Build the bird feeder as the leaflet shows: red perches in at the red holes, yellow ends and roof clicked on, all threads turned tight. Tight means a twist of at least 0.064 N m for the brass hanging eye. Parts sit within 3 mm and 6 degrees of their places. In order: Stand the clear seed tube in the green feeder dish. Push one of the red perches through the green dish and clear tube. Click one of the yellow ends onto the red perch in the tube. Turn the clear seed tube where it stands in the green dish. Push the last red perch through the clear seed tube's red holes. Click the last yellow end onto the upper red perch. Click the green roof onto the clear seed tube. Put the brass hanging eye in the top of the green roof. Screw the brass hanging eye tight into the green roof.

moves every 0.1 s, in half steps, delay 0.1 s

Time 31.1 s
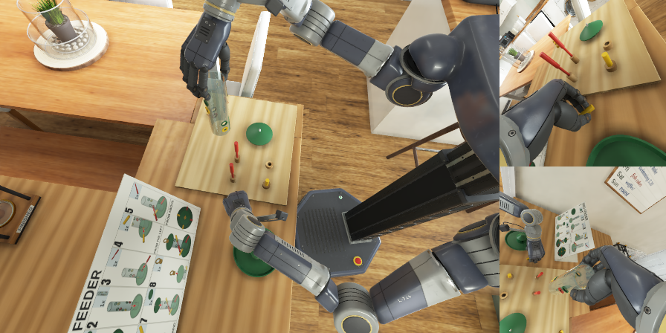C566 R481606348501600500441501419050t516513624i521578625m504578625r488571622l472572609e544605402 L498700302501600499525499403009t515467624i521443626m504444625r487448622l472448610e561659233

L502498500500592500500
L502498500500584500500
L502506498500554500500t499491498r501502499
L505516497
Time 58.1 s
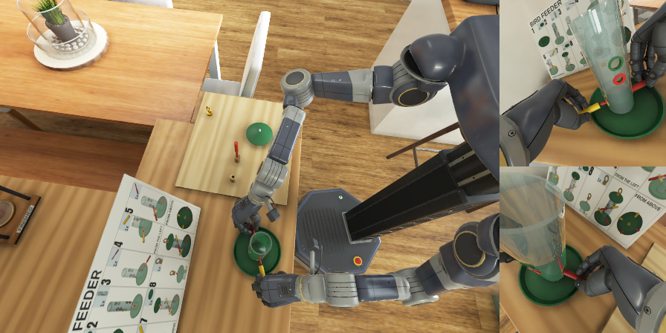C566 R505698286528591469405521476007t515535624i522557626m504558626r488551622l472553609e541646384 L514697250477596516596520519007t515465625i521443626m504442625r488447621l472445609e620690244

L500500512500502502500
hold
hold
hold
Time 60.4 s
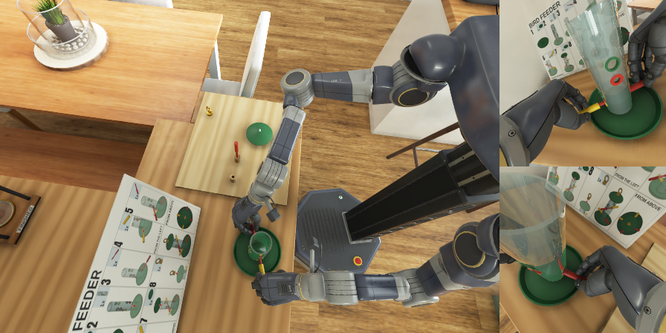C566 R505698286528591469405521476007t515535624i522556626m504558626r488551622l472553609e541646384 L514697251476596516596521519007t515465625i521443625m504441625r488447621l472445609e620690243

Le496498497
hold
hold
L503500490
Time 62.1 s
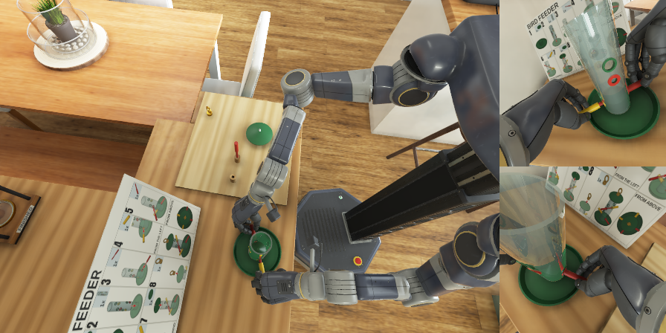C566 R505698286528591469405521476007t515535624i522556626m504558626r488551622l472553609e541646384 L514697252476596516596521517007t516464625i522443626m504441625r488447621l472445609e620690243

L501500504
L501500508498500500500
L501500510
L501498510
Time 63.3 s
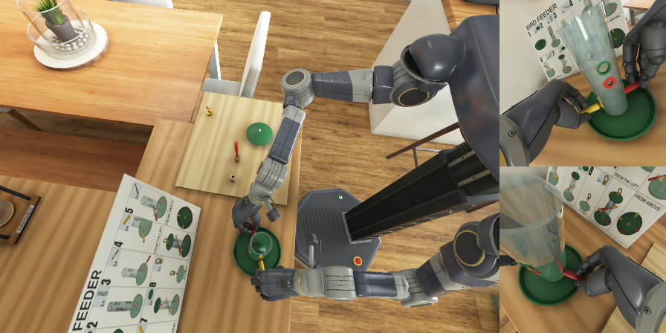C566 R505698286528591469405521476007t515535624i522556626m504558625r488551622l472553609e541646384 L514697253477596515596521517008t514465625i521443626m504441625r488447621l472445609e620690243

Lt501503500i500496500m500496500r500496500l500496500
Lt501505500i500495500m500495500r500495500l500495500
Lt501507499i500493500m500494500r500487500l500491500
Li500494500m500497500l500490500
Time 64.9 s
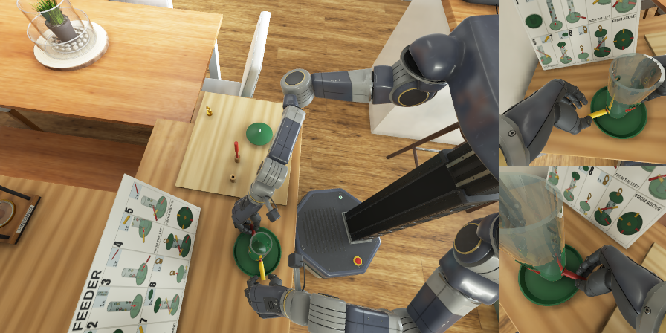C566 R505698286528591469405521476007t515535624i522556626m504558625r488551622l472553609e541646384 L512685249505593536597486522025t515473624i522433626m504433625r488433621l472431609e599676218

L502514500
hold
hold
hold
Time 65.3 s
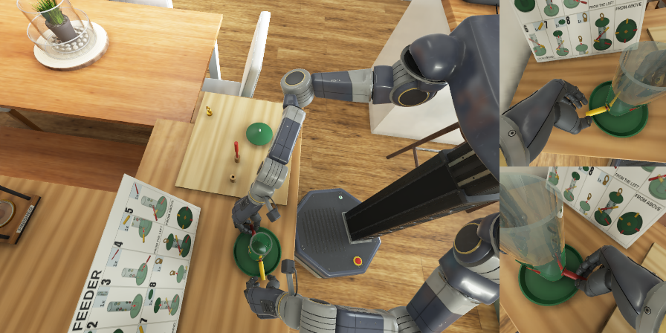C566 R505698286528591469405521476007t515535624i522556626m504558625r488551622l472553609e541646384 L513690248511591540595479522025t515473624i522433626m504433625r488433621l472431609e599677219

hold
L500498500
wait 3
L503516508504504501500
L504532515508508501500
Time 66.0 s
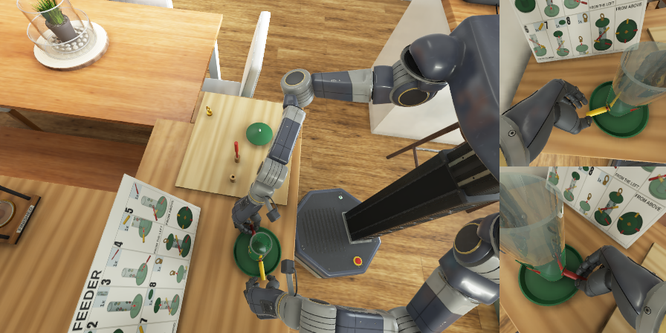C566 R505698286528591469405521476007t515535624i522556626m504558625r488551622l472553609e541646384 L512691248511591540595479521025t515473624i522433626m504433625r488433621l472431609e599677219

L504536515510510503500
L504534513508510503500
Rt502508498i499496498m500497499 L503520508
L501504504502502500500
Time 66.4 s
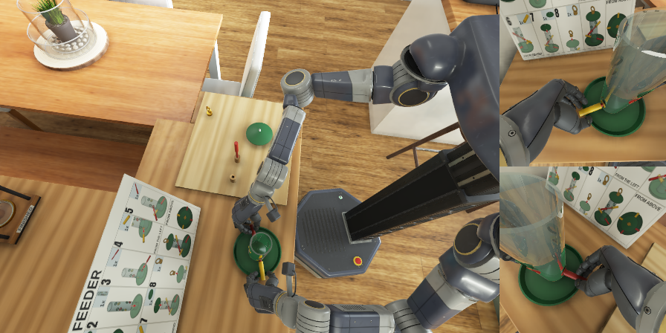C566 R505698286528591469405521476007t515535624i522556626m504558625r488551622l472553609e541646384 L513698252513588545597479513025t515473624i522433626m504433625r488433621l472431609e603681223

hold
Lt500496500i499505500m500503500r500504500l501504500
Lt500495500i499506500m500504500l501505500
Li500506500m500504500r500505500
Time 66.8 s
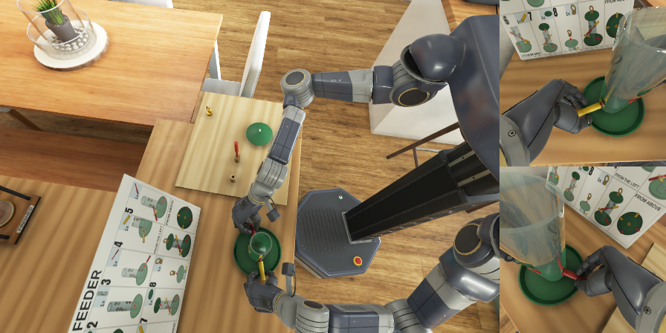C566 R505698286528591469405521476007t515535625i521556625m504558626r488551622l472553609e541646384 L513698252513588546597479512021t515471624i521435626m504435625r488435621l472433609e603681223

Lt500496500i500506499m500504500r500505500l500504500
Lt500496500i500506499m500504500r500505500l500504500
Lt500496500i500506500m500504500r500505500
Lt499500500i500499500m500504500r500505500l500504500
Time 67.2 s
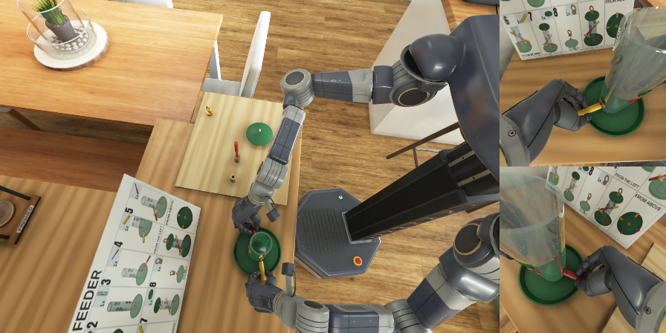C566 R505698286528591469405521475007t515535625i521556625m504558626r488551622l472553609e541646384 L513698252513588546597479513012t515467624i521441625m504439625r488440621l473438609e603681223

Li500499500m500504501r500505500l500504500
Lm500505500r500505500l500504500
Lt500496499i500503499m500500499l500504500
Lt501491498i500505499m500500499
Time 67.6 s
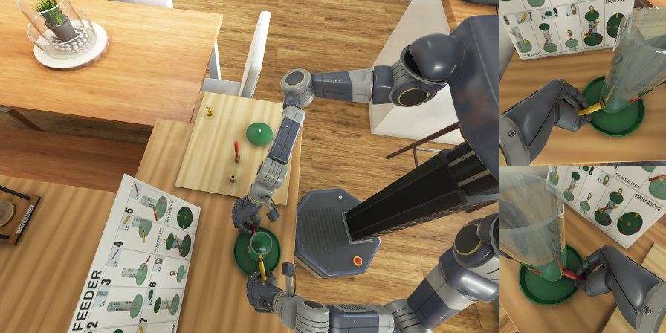C566 R505698286528591469405521475007t515535625i521556625m504558626r488551622l472553609e541646384 L513698252513588546597479513011t515468625i521441626m504444626r488447622l473443609e603681223

Lt501489497i500506498
Lt501492498
Lm501503499l500501500
hold
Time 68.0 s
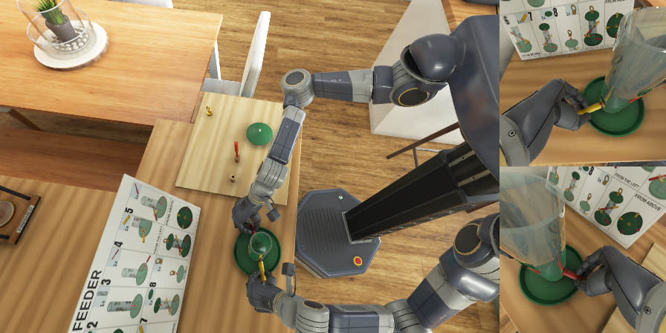C566 R505698286528591469405521476007t516535625i521556625m504558626r488551622l472553609e541646384 L513698252513588546597479513009t515465624i521442625m504442626r488448622l473445609e603681223

hold
L504498503496494499500
L504496503494490499500
L504496503492490499500
L504496503492490499500
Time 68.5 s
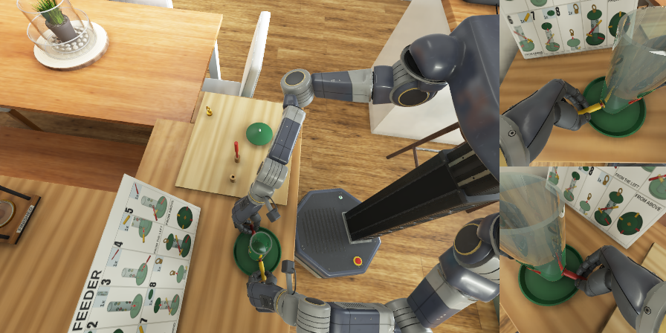C566 R505698286528591469405521476007t516535625i521556625m504558626r488551622l472553609e541646384 L513698252512589544596479517008t515466624i521443625m504442625r488448622l472446609e603681224

hold
hold
hold
R503500496t502512496i500495498m500495497 L501500506500496500500t502489497i499506498m500504498
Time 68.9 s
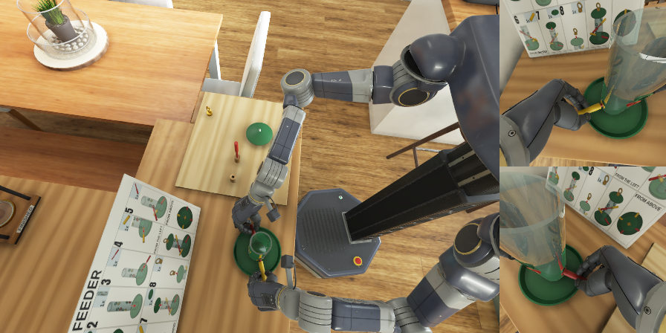C566 R505698286528591469405521476007t516535625i521556625m504558626r488551622l472553609e541646384 L513698252510590541595479522008t515466624i521443625m504442625r488448622l472446609e603681224

R503500494t502515495i499493498 L503500510500492500500t502486496i499508498m500505498
hold
Rm500495498 Lt503486495
L501500506502500500500m500506497
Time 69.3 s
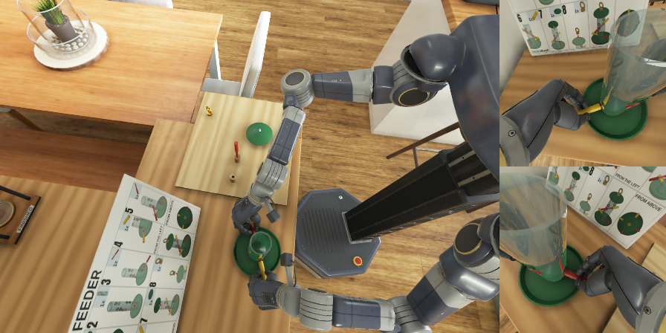C566 R505698285528591469405521476006t515536624i521556625m504558625r488551622l472553609e541646383 L513698252509591542594479525008t514465624i521443625m504442625r488448622l472446609e603682225

Lt504486496i500508497
R505500497t504517494i500492497m501494497 Lt504484495i500509497
R505500493t504518494i500491497m501493497 L503500510500496500500t505483494i499510496m500507497
R506500489 L504498515498492500500t505482494
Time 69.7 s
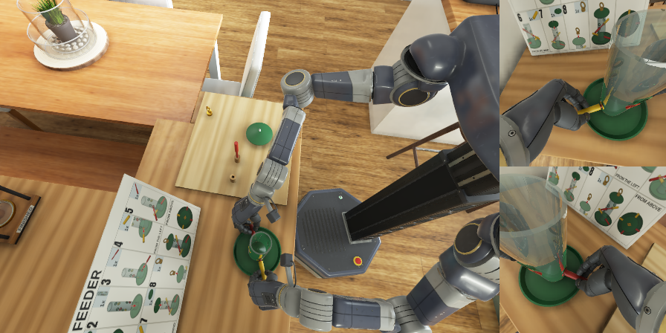C566 R505698285528591469405521476006t514536624i520556625m504558625r488551622l472553609e541646383 L513698252508590542594479526007t514465624i521443626m504442625r488448622l472446609e603682225

R506500489 Li499510496
Rt506519493 Le497496494
hold
hold
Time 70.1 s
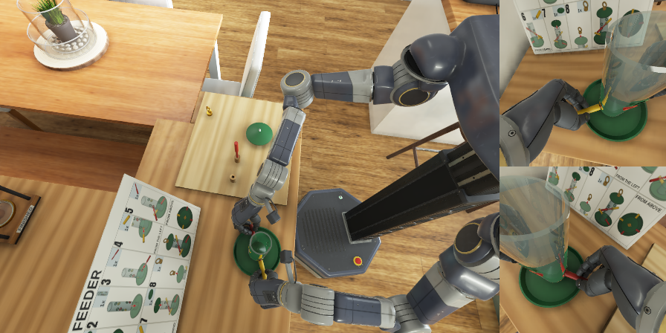C566 R505698285528591470405521476005t513536624i520555625m504558625r488551622l472553609e540646382 L514698253507591541593479530007t513465624i521443625m503442625r488448622l472446609e603682225

R508500485t507521492i500491496 L500502514504498501500t506480493i500511496m501508496
R511500481t507522492i500490496m500492497 L502502516506496501500t507479492i499512495
Rt507522491 L502502514
R510502487t508522491
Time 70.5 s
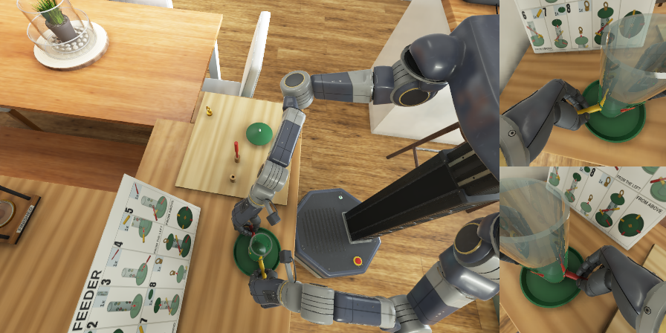C566 R505698284527591470405521476004t513537624i521554625m504558625r488551622l472553609e540646382 L513698254506590543593479532007t513464624i521443625m503442625r488448622l472446609e604682226

Rm501492496 Lm501509496
Rm501491496
R508502489t509519493i499492497m501493497 Lt508481493i500511496m501507497
R505502497500500500500t508515495i499494497m500494497 L501500504t508485495i500509497m501506497
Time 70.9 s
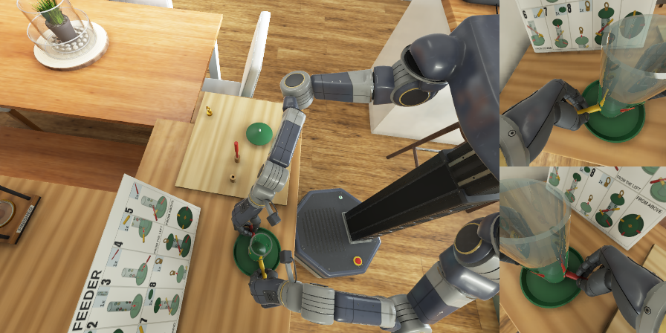C566 R505698284527591470405521476004t513537624i521554625m504558625r488551622l472553609e540646381 L513698254506590543592479532007t513464624i520443625m503442625r488448622l472446609e604682226

R501500506t508512496i499495498 L503498496500500500500t508488497i501508498m501505498
R501500506t507510497i500496499m500495498 L503498496t506491498i500507498
R501500504t505508498i500497499 Lt504492498i500506498
Rt500505499i500499500 L502500498t503492498
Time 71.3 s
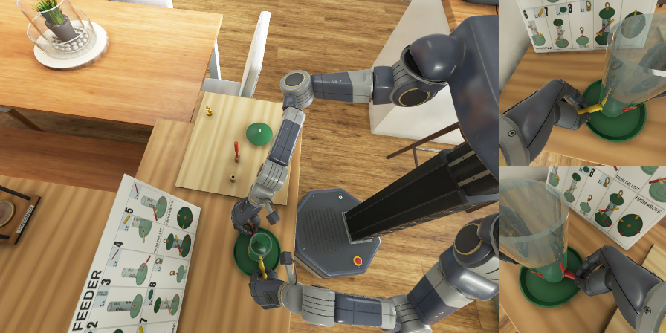C566 R505698284527591470405521476002t519539623i521554625m504558625r488551622l472553609e540646382 L514698253506590543592479532008t516465625i521443626m504442625r488448622l472446609e604682226

Rt497502500 Lt503493498i500505498
L502500500t502493498m500504498
R504502501t497503499 L500502500t502493498
Rt498502499m500497498 L496502501t501495499i499503499m500502499
